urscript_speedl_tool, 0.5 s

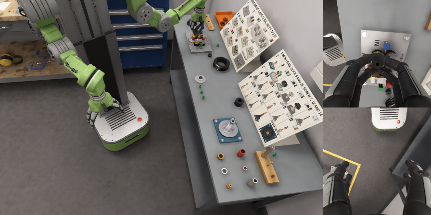R -229 787 472, 0 100 0, 83 0 56, 126, tips 18 -74 147, 18 74 147, -18 74 147, -18 -74 147. L 260 889 1232, 0 100 0, 98 0 18, 0, tips 19 3 145, 18 -4 145, -18 -2 145, -18 5 145. Base. Camera 1761, 2 83 55, 100 -2 0

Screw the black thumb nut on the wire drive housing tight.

speedl(in_tool([0.000, 0.000, 0.000, 0.00, 0.00, 0.00]), a=5) # right
rq_move(0) # right
set_thumb([0.000, 0.000, 0.000]) # right
set_index([0.000, 0.000, 0.000]) # right
set_middle([0.000, 0.000, 0.000]) # right
set_ring([0.000, 0.000, 0.000]) # right
speedl(in_tool([-0.001, 0.000, -0.006, 0.00, 0.00, -1.46]), a=5) # left
rq_move(227) # left
set_thumb([0.000, 0.008, 0.000]) # left
set_index([0.000, -0.007, 0.000]) # left
set_middle([0.000, -0.011, 0.000]) # left
set_ring([0.000, 0.011, 0.001]) # left
set_base([0.000, 0.000, 0.000])
